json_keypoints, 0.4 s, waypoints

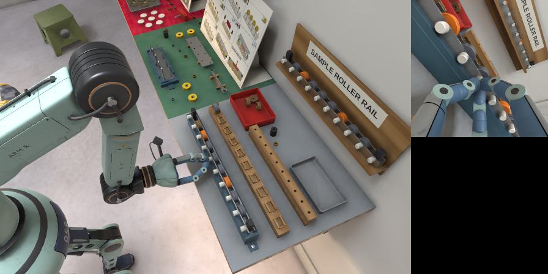R 490 4 65, 99 -2 -16, 6 -87 49, 0, tips 0 -6 146, 6 4 146, -7 4 147. Base. Camera 363 -402 778, 19 55 -81, 92 -39 -5
{"arm": {"points": [371.5, 6.8, 84.2, 489.3, 13.2, 60.1, 490.5, -4.2, 69.9], "thumb": [0.0, -6.4, 146.5], "index": [6.1, 4.2, 146.4], "middle": [-7.2, 4.2, 146.6]}, "base": [0.0, 0.0, 0.000]}

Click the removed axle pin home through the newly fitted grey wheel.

{"arm": {"points": [360.5, 60.2, 88.0, 477.7, 75.1, 59.2, 480.2, 40.8, 78.6], "thumb": [0.0, -17.4, 146.5], "index": [15.1, 8.2, 146.4], "middle": [-15.2, 8.2, 146.6]}, "base": [0.3, 0.0, 0.000]}
